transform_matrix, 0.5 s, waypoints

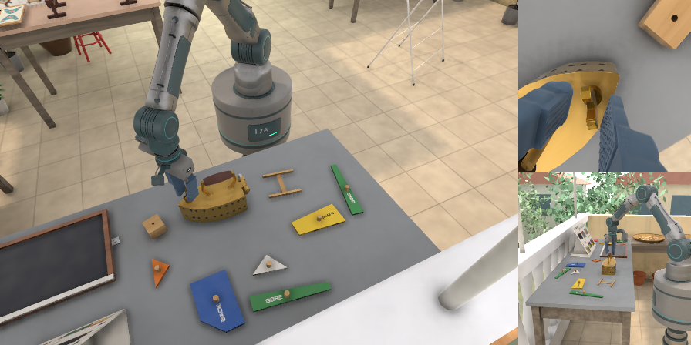R 490 -365 117, -1 0 -100, -77 -64 0, 29. Base. Camera 1075 -297 793, -64 18 -75, 32 95 -4
matrix: 0.641 -0.767 -0.006 0.490 -0.767 -0.641 0.004 -0.365 -0.007 0.002 -1.000 0.117; gripper: 0.029
base: 0.000 0.000 0.000

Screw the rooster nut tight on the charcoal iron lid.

matrix: 0.150 -0.989 -0.001 0.496 -0.989 -0.150 0.003 -0.358 -0.004 0.001 -1.000 0.106; gripper: 0.000
